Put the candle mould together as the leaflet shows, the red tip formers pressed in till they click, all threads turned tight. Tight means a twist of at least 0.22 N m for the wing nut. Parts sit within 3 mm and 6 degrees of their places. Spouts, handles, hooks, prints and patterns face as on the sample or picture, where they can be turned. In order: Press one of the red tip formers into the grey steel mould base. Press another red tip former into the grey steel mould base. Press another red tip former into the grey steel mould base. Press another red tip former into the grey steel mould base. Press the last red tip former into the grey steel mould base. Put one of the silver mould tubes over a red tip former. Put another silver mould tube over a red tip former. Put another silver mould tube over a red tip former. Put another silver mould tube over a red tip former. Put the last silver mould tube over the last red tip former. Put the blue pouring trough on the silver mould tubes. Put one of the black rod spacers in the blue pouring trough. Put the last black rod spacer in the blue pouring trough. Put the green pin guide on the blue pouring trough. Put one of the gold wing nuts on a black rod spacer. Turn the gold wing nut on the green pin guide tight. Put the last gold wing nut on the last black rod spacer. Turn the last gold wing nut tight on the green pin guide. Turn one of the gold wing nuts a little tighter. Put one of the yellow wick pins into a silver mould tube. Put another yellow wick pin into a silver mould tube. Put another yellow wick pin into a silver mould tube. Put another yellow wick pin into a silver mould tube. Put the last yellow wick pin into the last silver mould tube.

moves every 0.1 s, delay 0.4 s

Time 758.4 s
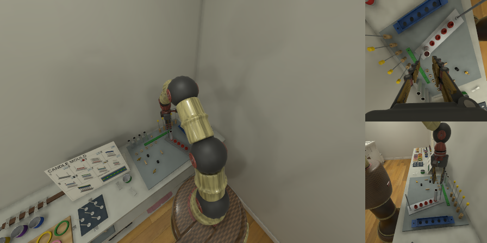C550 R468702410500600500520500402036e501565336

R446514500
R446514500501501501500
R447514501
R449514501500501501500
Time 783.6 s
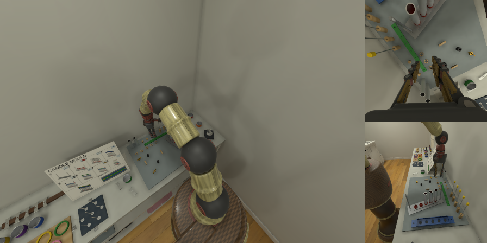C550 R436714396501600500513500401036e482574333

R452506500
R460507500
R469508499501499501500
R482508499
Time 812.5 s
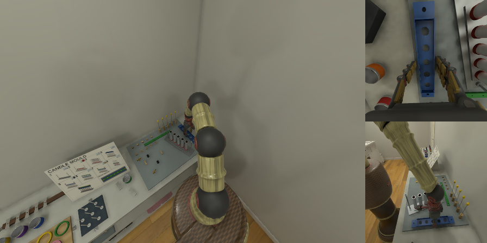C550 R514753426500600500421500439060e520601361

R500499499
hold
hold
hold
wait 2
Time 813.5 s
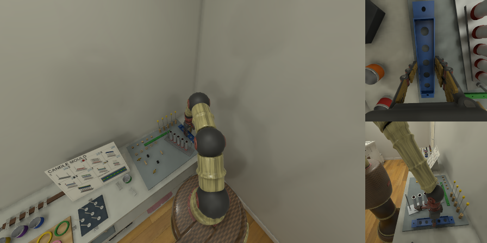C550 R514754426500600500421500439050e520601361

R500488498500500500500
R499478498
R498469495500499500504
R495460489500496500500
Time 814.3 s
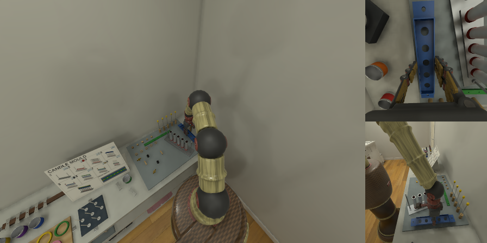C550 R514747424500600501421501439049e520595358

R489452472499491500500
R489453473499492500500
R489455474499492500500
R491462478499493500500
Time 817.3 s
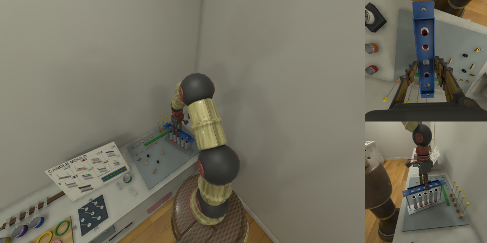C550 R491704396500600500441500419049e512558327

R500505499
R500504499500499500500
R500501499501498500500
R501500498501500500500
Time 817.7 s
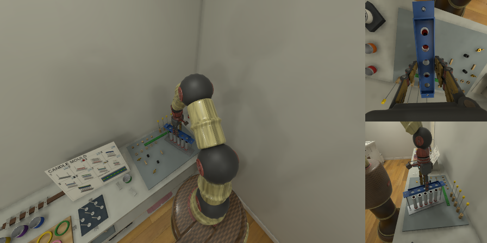C550 R491707396500600500441500419049e511560328

R502499497500502500500
R500499498
R499498500
R500499499500499500500
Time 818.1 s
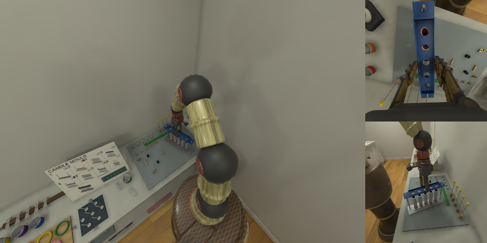C550 R491709396500600500442500419049e511561329

R501499498500497500500
R501501497500498500500
R500502498
R500501498500500500500
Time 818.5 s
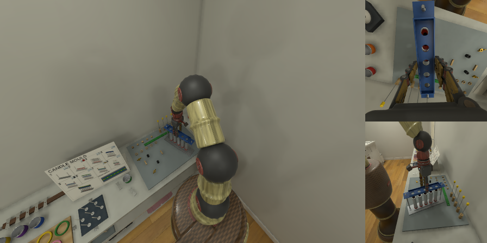C550 R490709396500600500441500419049e511561330

hold
hold
R500502499
R500508499
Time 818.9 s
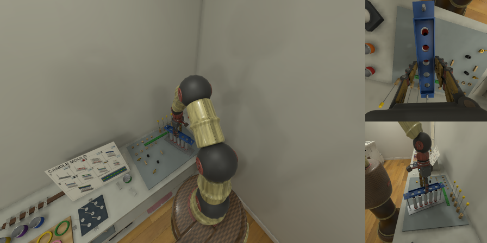C550 R491711396500600500442500419049e511562330

R500514499
R500515499
R500512499
R500507498
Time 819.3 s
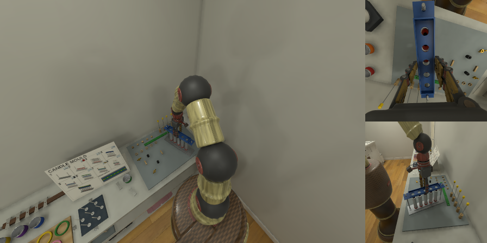C550 R491712396500600500442500419049e511562331

R500502498
hold
hold
hold
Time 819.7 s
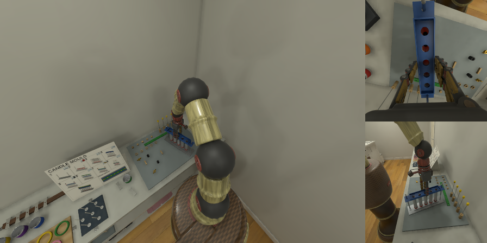C550 R491718396500600500442500419049e510566334

R500499498500500500511
hold
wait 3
R500497499
R500493499
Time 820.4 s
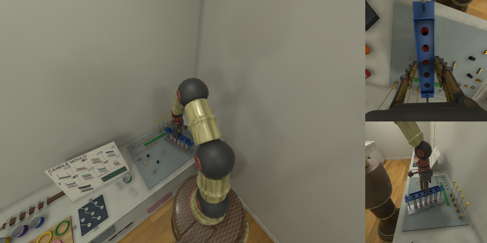C550 R491719396500600500442500419049e509567335

R500489499
R500482499
R499478498
R493479496
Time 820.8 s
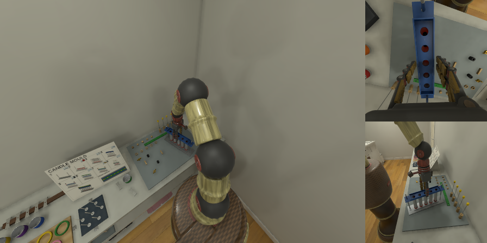C550 R491719396500600500442500419060e509567335

R485485492
R473493487
R464500484
R456506480
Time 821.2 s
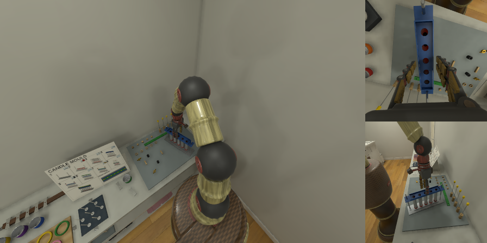C550 R490713396500600500442500419060e510563331

R453509478
R452511477
R452513477
R452514478500499501500
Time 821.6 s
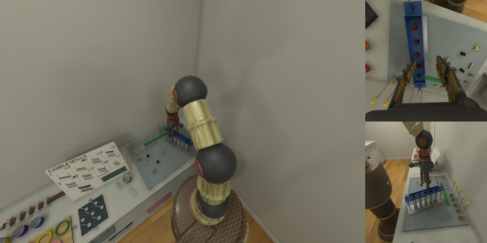C550 R480710392500600500442500419060e505561328

R453514479
R454516479
R454519480
R456523480
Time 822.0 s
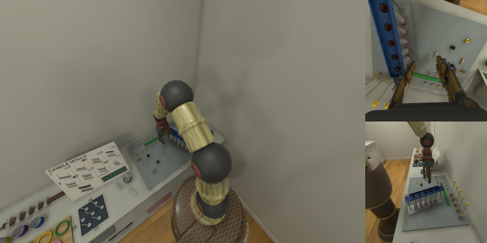C550 R461715383501600500442501419060e495564326

R459527481
R465532484
R472536487
R482535491
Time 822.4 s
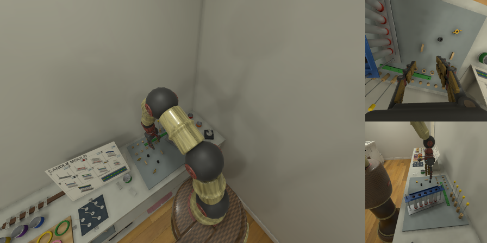C550 R441722375501600500442501418060e482570325

R490530495
R497521498
R501513499
hold
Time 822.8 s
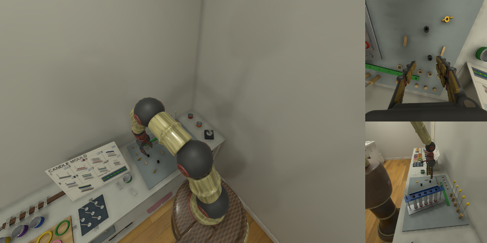C550 R426735368501600500442501418060e470581325

R502500500
hold
R501499500
hold
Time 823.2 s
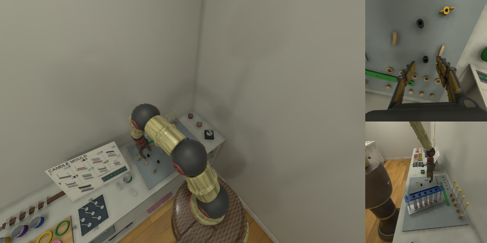C550 R423746366501600500442500418060e466589327

hold
hold
hold
R503498500
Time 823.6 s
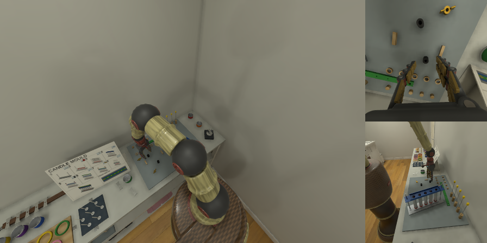C550 R423746367500600500442500418060e466589327

R503498501
hold
hold
hold
hold
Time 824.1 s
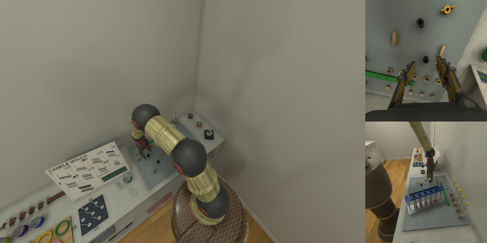C550 R423746367500600500442500418060e466589327

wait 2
R502501499500500500469
R502504499
R502509499
R501512499
R502511499
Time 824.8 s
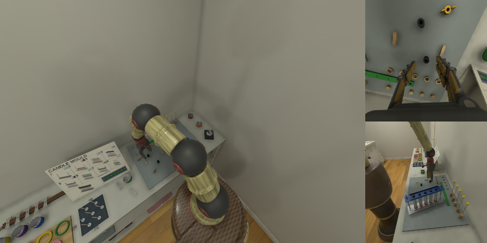C550 R423746367500600500442500418060e466589327

R502507499
hold
R501499500
hold
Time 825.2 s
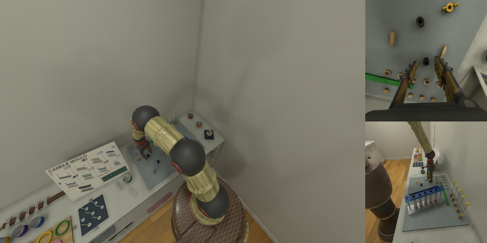C550 R423751367500600500442500418046e465592328

hold
R501499500500500500485
hold
hold
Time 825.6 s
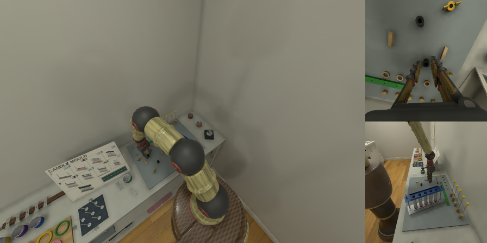C550 R423752367500600500442500418029e464594329

hold
hold
hold
hold
R502499500500500500495
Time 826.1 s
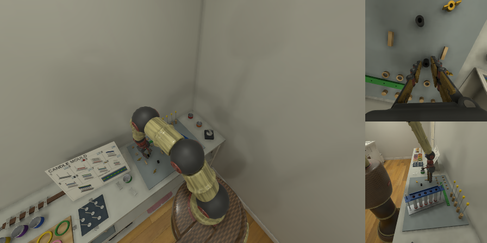C550 R423753367500600500442500418025e464594329

hold
R502498500
R501494500
R502488500
R505479505
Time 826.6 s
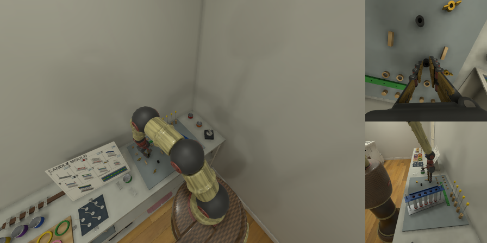C550 R423753367500600500442500418018e464594329

R510471510
R517464519
R522461526500499500500
R526460532
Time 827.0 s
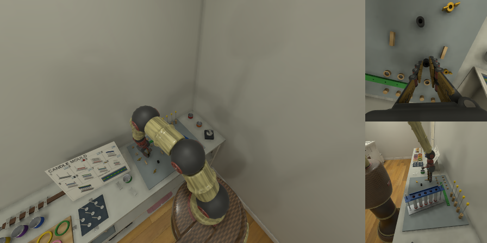C550 R424750367500600500442500418018e465593328

R528461533
R528462535
R528463535
R528463535
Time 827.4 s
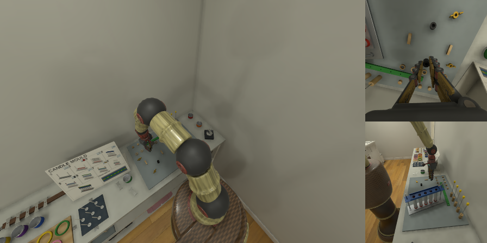C550 R430736376500600500443500418018e472583329

R528462535
R529463535
R529463536
R529466535
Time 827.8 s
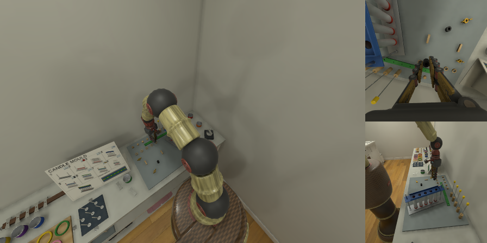C550 R441721390500600500443500418018e482575331

R528469533
R524476528500499500500
R519484523
R512494514
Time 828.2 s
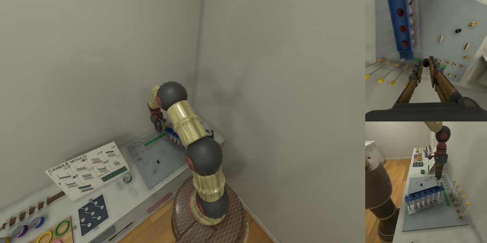C550 R453706405500600500443500418018e492569334

R507500507
R502502502
hold
hold
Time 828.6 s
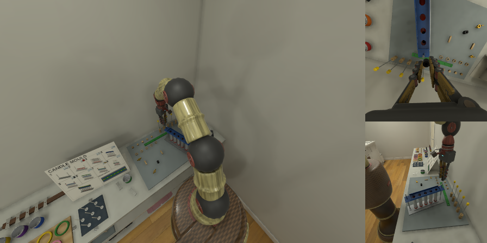C550 R462698416500600500444499417018e497568337

hold
R501498498
hold
hold
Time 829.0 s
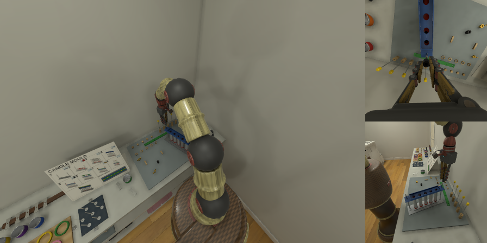C550 R463698417500600500444500417018e498569338

hold
hold
R499499498
hold
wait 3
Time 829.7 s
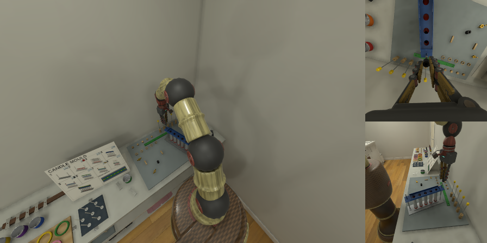C550 R463698417500600500444500417018e498569338

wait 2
R502501497
R504504496
R505506496
R504506497
R503506498
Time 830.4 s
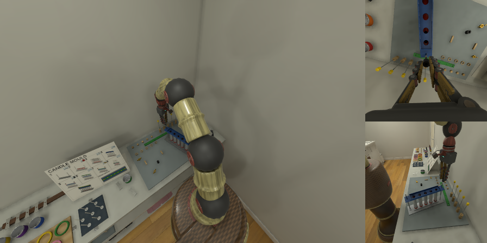C550 R462699417500600500444500417018e498569338

R502507498
R501509499
R500512499
R500515499
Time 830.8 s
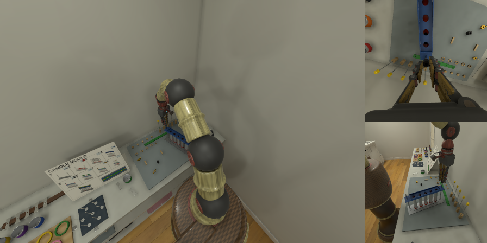C550 R464702416500600500444500417018e498569338

R501516498501500500500
R501516498
R501513498
R500510499
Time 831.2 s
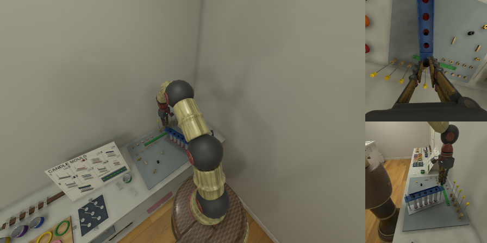C550 R464707416500600500444500417018e498572340

R500507499
hold
hold
hold
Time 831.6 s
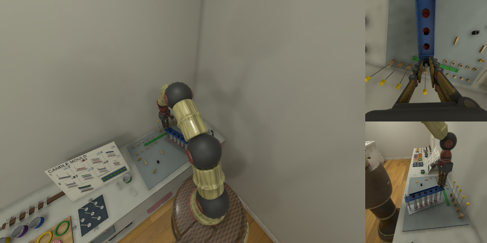C550 R464713416500600501444501417018e497575342

R501498498500500500511
hold
R501497499
hold
hold
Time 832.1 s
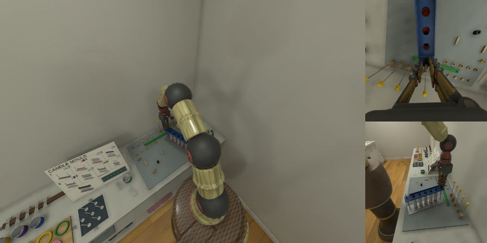C550 R464715416500600501444501417018e496576343

hold
R500494499
R500488499
R500480499
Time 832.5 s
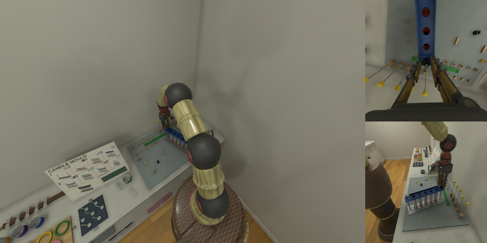C550 R464715416500600500444500417029e496576343

R501475498
R500472498
R499474496
R497483489
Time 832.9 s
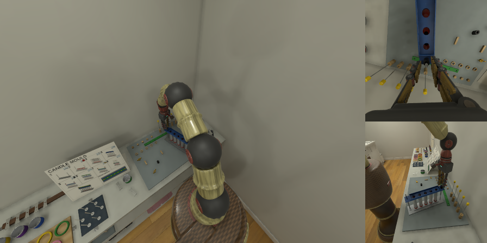C550 R464712416500600500444500417029e497575342

R495493480
R492505468
R490512460
R489519453
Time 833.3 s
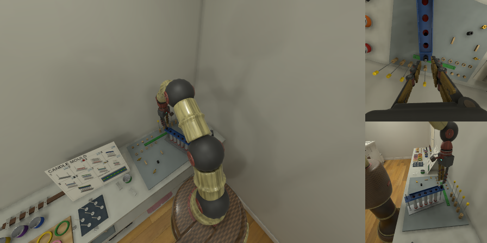C550 R464702415500600501444501417029e498570338

R488523451
R487525450
R488526451
R489527451
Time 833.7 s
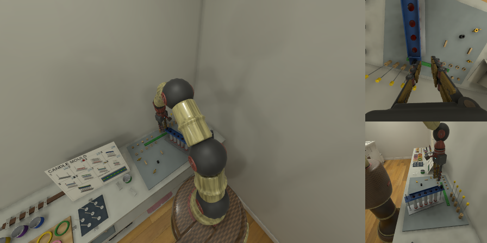C550 R460705402500600501444501417029e497566332

R489527452
R489529453
R489531455
R491534458
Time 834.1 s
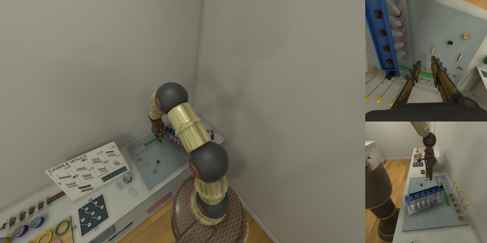C550 R455716382501600501444501417029e492566326

R492535463
R495534473
R497530483
R499522492
